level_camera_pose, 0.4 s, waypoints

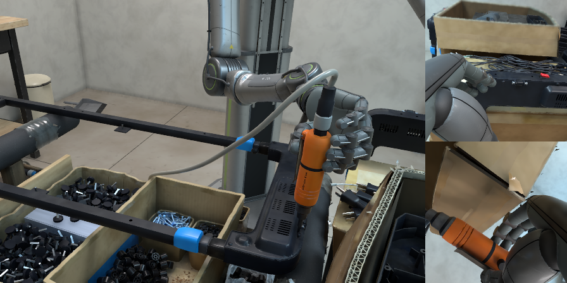R 153 252 466, -62 -2 -79, 78 4 -62, 34, tips 17 31 148, 25 82 149, 5 83 149, -14 83 145, -33 80 130. L 685 288 748, -65 76 -1, 11 10 99, 114, tips 18 13 147, 25 -124 148, 5 -124 149, -15 -125 145, -33 -123 122. Camera 596, 2 46 89, 100 -4 0
R538563366438498421578504438034t500500500i500500500m500500500r500500500l500500500 L671572437435576499511510599114t500500500i500500500m500500500r500500500l500500500

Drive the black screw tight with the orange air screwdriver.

R539564367438498421578504438019t502543482i499475492m500487495r501493498 L672572437
